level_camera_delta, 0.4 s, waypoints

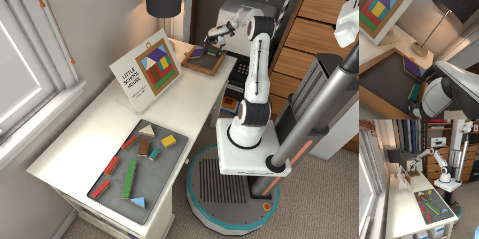R 249 939 1325, -1 100 -1, -91 -1 42, 43, tips 24 23 176, 22 111 178, 9 64 89, -15 61 79, -31 59 73. Base. Camera 1760, 2 79 61, 100 -3 0

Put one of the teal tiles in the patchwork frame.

R499492497511500522501t498499500i500499500m500500500r500500500l499500500 B500500500
